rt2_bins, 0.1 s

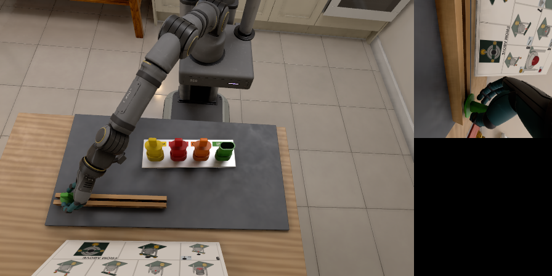R 655 -366 64, 6 -75 -66, 100 7 2, 25, tips 13 20 104, 20 58 105, 6 59 105. Base. Camera 805 -59 782, -44 8 -90, -2 100 10

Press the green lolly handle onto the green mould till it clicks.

0 128 128 128 128 128 128 181 128 130 128 128 126 128 128 125 128 128 128 128
